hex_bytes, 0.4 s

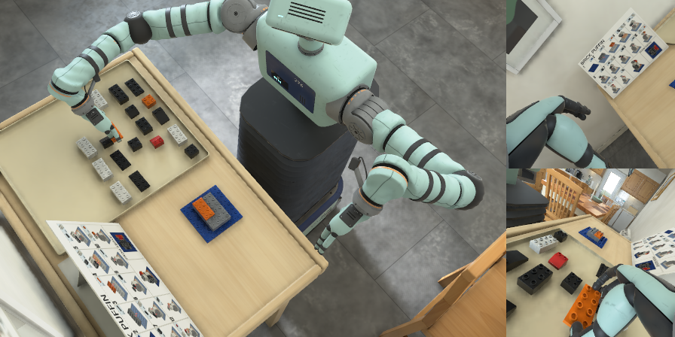R -311 1411 815, 19 97 16, 62 1 -79, 36, tips 13 6 95, 12 72 95, 6 37 56. L 260 1140 418, 0 100 0, 72 0 69, 81, tips 13 10 103, 18 -89 104, 3 -90 105. Base. Camera 2324, 6 89 45, 100 -7 0

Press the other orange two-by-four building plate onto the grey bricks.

95BC4983A81081E801BC97FA8217FA7FF7E07F88008007EF7FC800802800800800000800800800800800800800800800800800800
